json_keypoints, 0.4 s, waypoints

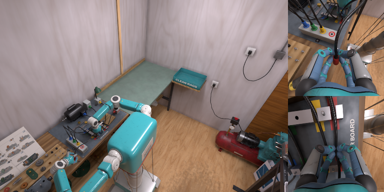R 402 13 877, -3 -19 -98, -57 81 -14, 8, tips 0 -11 122, 11 0 122, 0 11 122, -11 0 121. L 354 337 989, 24 -74 -63, -53 -64 55, 14, tips 0 10 122, 10 0 122, 0 -18 124, -17 0 123. Base. Camera -421 681 2226, 35 -67 -65, -87 -49 4
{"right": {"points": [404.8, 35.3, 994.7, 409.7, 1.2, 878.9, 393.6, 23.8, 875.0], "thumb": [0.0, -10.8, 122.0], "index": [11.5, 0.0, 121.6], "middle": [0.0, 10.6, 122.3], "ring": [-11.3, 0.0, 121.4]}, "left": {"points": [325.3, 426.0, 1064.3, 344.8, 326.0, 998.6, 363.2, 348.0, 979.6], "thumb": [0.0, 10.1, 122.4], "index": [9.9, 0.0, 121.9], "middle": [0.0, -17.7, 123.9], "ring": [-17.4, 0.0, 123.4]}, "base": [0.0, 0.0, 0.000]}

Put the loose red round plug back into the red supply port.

{"right": {"points": [405.4, 35.1, 994.0, 407.9, 4.2, 877.7, 396.4, 20.3, 874.9], "thumb": [0.0, -2.2, 117.3], "index": [-0.3, 0.0, 114.8], "middle": [0.0, -3.0, 114.7], "ring": [1.3, 0.0, 115.2]}, "left": {"points": [373.3, 336.7, 1041.3, 406.2, 223.1, 1018.8, 418.1, 231.1, 1004.8], "thumb": [0.0, -12.6, 106.3], "index": [-20.1, 0.0, 97.4], "middle": [0.0, 19.5, 97.3], "ring": [18.2, 0.0, 97.6]}, "base": [0.1, 0.0, 0.000]}
